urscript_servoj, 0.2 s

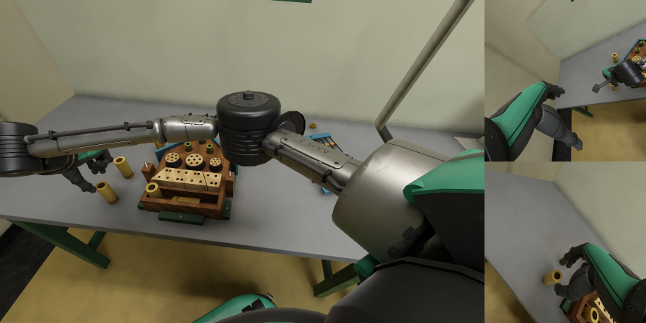R joints 84 -5 -89 72 42 -89 91, 531 133 107, 0 0 -100, 97 -24 0, 43, tips 15 18 124, 23 76 125, 6 76 125, -10 40 66, -22 39 60. L joints 107 85 -61 117 94 -91 24, 410 331 396, 0 0 -100, -99 16 0, 96, tips 15 12 123, 21 -106 124, 4 -106 125, -13 -107 122, -28 -104 102. Torso joints 272. Base. Head -28 43. Camera 114 -38 505, 58 -34 -74, -46 -88 4
servoj([1.4683, -0.0797, -1.5456, 1.2515, 0.7280, -1.5536, 1.5903]) # right
rq_move(141) # right
set_thumb([0.015, 0.018, 0.124]) # right
set_index([0.023, 0.076, 0.125]) # right
set_middle([0.006, 0.076, 0.125]) # right
set_ring([-0.010, 0.040, 0.066]) # right
set_little([-0.022, 0.039, 0.060]) # right
servoj([1.8703, 1.4765, -1.0733, 2.0401, 1.6470, -1.5907, 0.4269]) # left
rq_move(0) # left
set_thumb([0.015, 0.012, 0.123]) # left
set_index([0.021, -0.106, 0.124]) # left
set_middle([0.004, -0.106, 0.125]) # left
set_ring([-0.013, -0.107, 0.122]) # left
set_little([-0.028, -0.104, 0.102]) # left
set_torso([0.272])
set_base([0.000, 0.000, 0.0000])
set_head([-0.4859, 0.7499])

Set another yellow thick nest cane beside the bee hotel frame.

servoj([1.4507, -0.0850, -1.5776, 1.2292, 0.7218, -1.5183, 1.6048]) # right
rq_move(160) # right
set_thumb([0.015, 0.021, 0.124]) # right
set_index([0.023, 0.072, 0.125]) # right
set_middle([0.006, 0.073, 0.125]) # right
set_ring([-0.010, 0.040, 0.065]) # right
set_little([-0.021, 0.039, 0.059]) # right
servoj([1.8686, 1.4776, -1.0745, 2.0409, 1.6464, -1.5886, 0.4267]) # left
set_base([0.000, 0.000, -0.0001])
